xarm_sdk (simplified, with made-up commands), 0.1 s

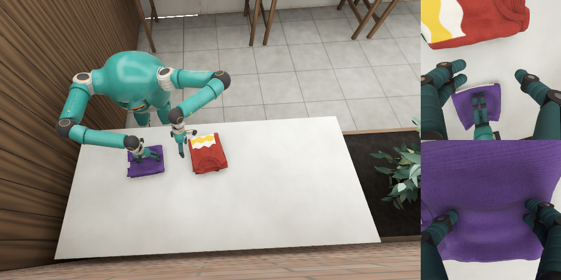R 475 81 823, 1 4 -100, -9 100 4, 94, tips 0 -56 145, 12 55 147, -12 55 147. L 474 304 961, 23 -1 -97, 97 0 23, 69, tips 0 44 146, 12 -42 147, -12 -43 146. Base. Camera 915 465 1963, -43 -2 -90, 4 100 -4
right.set_servo_cartesian([475.0, 80.9, 822.7, 177.9, 1.0, -174.9])
right.set_gripper_position(632)
right.move_thumb(0.0, -55.6, 145.2)
right.move_index(11.5, 55.0, 146.6)
right.move_middle(-11.5, 55.4, 146.8)
left.set_servo_cartesian([473.8, 303.9, 961.0, 166.6, 0.6, 90.1])
left.set_gripper_position(466)
left.move_thumb(0.0, 43.6, 145.7)
left.move_index(11.5, -42.5, 146.5)
left.move_middle(-11.5, -42.7, 146.4)
base.move(0.0, 0.0, 0.0)

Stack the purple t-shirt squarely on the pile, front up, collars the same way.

right.set_servo_cartesian([461.8, 83.5, 819.7, 177.7, 0.5, -182.4])
right.set_gripper_position(631)
right.move_thumb(0.0, -55.6, 146.2)
right.move_index(11.5, 54.7, 146.7)
right.move_middle(-11.5, 55.5, 146.7)
left.set_servo_cartesian([474.1, 303.8, 960.5, 166.6, 0.6, 90.1])
left.set_gripper_position(474)
left.move_thumb(0.0, 43.5, 145.7)
left.move_index(11.5, -42.7, 146.5)
left.move_middle(-11.5, -42.5, 146.4)
base.move(0.3, -0.1, 0.0)
